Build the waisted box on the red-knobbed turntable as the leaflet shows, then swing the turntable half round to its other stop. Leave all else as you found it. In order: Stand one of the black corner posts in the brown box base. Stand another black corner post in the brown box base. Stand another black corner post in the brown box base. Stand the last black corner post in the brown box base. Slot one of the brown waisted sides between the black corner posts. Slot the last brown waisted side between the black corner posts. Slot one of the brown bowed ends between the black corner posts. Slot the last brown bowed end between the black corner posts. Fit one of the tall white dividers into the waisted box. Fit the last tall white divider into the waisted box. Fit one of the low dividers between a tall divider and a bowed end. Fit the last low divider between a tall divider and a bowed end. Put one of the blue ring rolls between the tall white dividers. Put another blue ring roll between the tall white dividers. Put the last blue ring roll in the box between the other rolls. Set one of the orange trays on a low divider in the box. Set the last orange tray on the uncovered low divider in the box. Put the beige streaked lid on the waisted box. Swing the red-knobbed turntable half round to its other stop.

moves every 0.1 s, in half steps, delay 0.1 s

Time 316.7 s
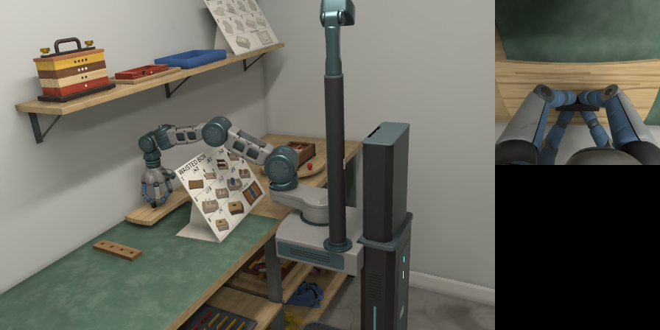C521 R393691674495600505403497475017t500484655i516500656m500520657r479500656e466613650

R585470586498494501500m499456466
R582474588
R577476591499500498500
R574480595e547496551
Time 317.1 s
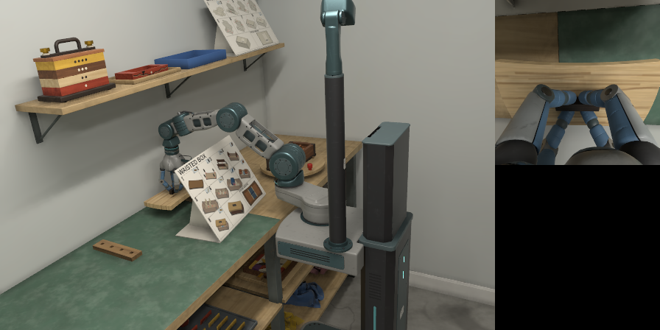C521 R410685692494600504404495472017t500484655i516500656m500520657r479500656e479606660

R572482599498504497500
R570484603498508497500
R566484600501508497500
R565486599501508497500
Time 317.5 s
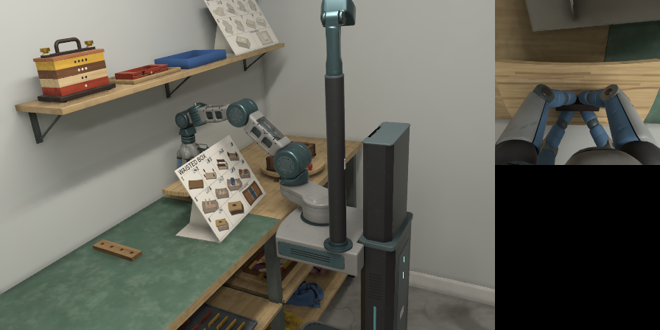C521 R425682713496600503403497475017t500484655i516500656m500520657r479500656e486608671

R573484596501508497500
R580482592501508497500
R587478581501506497500
R595476571502506499500t500526483i461501469m499456465r543501467
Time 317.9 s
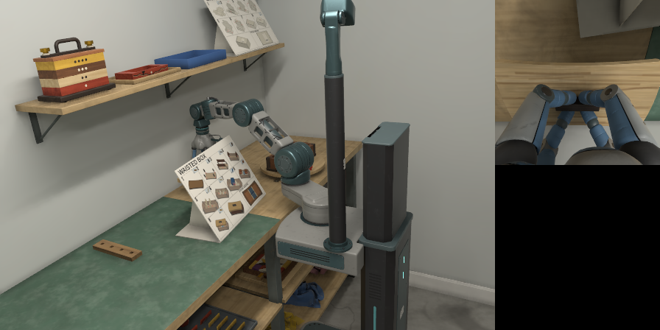C521 R441679733498600503402499481017t500484655i516500656m500520657r479500656e493610680

R603474557502504499500i461501468m499456465r543501467
R610470545i461501468m499456465r543501467
R613468536502502499500i461501468m499456465r543501467
R615468531i461501469m498456465r543501467
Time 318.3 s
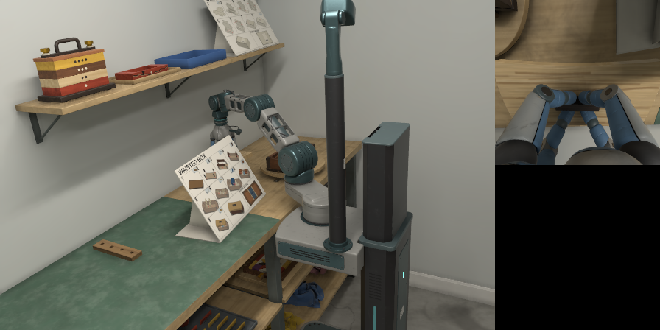C521 R463674745499600504402500483017t500484655i516500656m500520657r479500656e507604683

R616470525i461501469m498456465r543501467
R616470525500502500500i461501468m498456465r543501467e575476504
R617472527i461501468m498456465r543501467
R618476529i461501469m498456465r543501467
